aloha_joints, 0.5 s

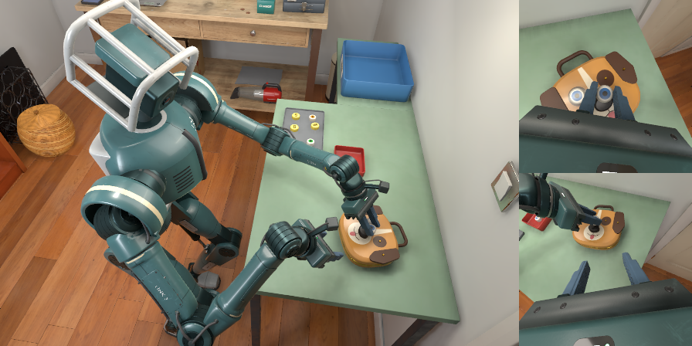R joints 43 27 -25 114 -128 90 5, 525 -114 993, 53 47 -70, 66 -75 0, 60. L joints 57 8 -42 74 -146 76 12, 651 23 909, 55 -29 -78, -47 -88 0, 28. Torso joints 351. Base. Camera 444 -597 1780, -14 65 -75, 98 21 0
[0.987, 0.138, -0.740, 1.292, -2.547, 1.321, 0.218, 0.26, 0.753, 0.479, -0.429, 1.995, -2.238, 1.564, 0.087, 0.54, 0.351, 0.000, 0.000, 0.000]

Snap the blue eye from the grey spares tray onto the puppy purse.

[1.021, 0.098, -0.744, 1.186, -2.544, 1.273, 0.191, 0.00, 0.752, 0.479, -0.428, 1.995, -2.237, 1.564, 0.087, 0.54, 0.351, 0.000, 0.000, 0.000]
